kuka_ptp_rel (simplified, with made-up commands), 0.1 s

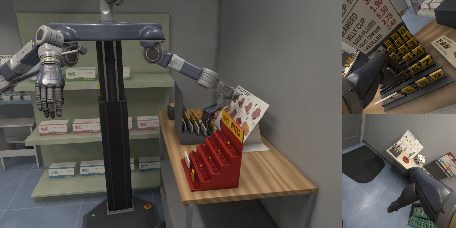R joints 43 81 -59 101 57 -97 44, 532 -191 415, 0 0 -100, 100 0 0, 96, tips 15 -12 123, 21 106 124, 4 106 125, -13 107 122, -28 104 102. L joints 75 64 103 38 -107 -102 149, -1 554 70, -2 -16 -99, 11 98 -16, 1, tips 15 -38 124, 24 -55 125, 7 -54 125, -10 -40 63, -21 -39 56. Torso joints 701. Base. Camera 1415 -47 700, -91 24 -35, 25 97 1

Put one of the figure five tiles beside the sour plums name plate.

L: PTP_REL {A1 -0.92, A2 0.42, A3 -0.28, A4 1.34, A5 -0.11, A6 -0.28, A7 -1.01}
L: GRIP(0.0)
L: SET_little({little_x -0.6, little_y 1.0, little_z -0.5})
